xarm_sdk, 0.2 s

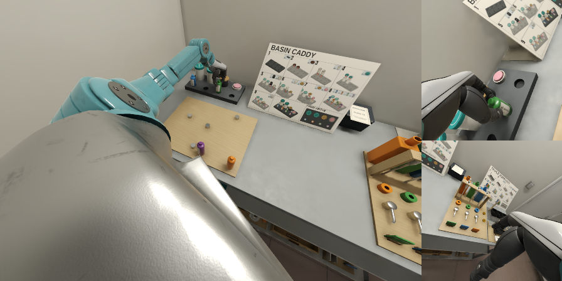R 461 -391 261, 0 -1 -100, 100 0 0, 96, tips 15 -12 123, 21 106 124, 4 106 125. L 536 610 82, 1 0 -100, -100 -8 -1, 13, tips 15 -27 124, 15 -67 126, 7 -44 63. Base. Camera 106 59 538, 32 47 -82, 83 -56 0
right.set_servo_cartesian([460.6, -391.4, 261.3, 179.9, 0.3, 90.1])
right.set_gripper_position(850)
right.move_thumb(15.0, -12.0, 123.1)
right.move_index(21.2, 105.6, 124.3)
right.move_middle(4.0, 106.3, 125.3)
left.set_servo_cartesian([535.8, 609.5, 82.3, -179.6, 0.1, -85.3])
left.set_gripper_position(118)
left.move_thumb(15.3, -27.1, 124.4)
left.move_index(14.7, -66.7, 125.5)
left.move_middle(7.0, -44.1, 63.3)
base.move(0.0, 0.0, 0.0)

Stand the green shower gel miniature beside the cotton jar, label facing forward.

left.set_servo_cartesian([535.8, 609.5, 77.3, -179.5, 0.2, -85.3])
left.set_gripper_position(0)
left.move_thumb(15.7, -36.9, 122.3)
left.move_index(16.1, -56.9, 123.3)
left.move_middle(6.9, -44.1, 63.2)
base.move(0.0, -0.1, 0.0)
